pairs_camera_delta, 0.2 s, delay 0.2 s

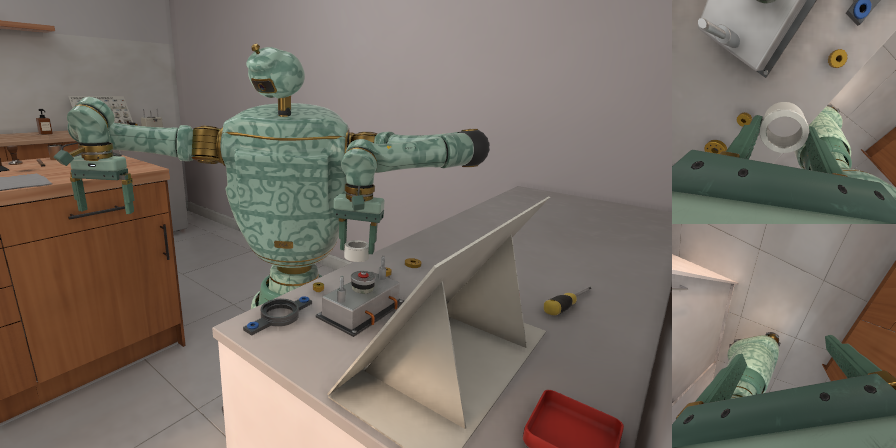R -556 -41 989, -3 95 32, -99 -6 9, 110. L 51 54 985, -2 95 32, -95 -12 29, 59. Base. Camera 447, 2 -95 -32

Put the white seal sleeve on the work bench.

R: position x=+0 y=+0 z=+0 | L: position x=-1 y=+42 z=+14 rotation rx=-0.3 ry=+0.0 rz=+0.3 grip=-7 | base forward=+0 left=+0 turn_left=+0.0
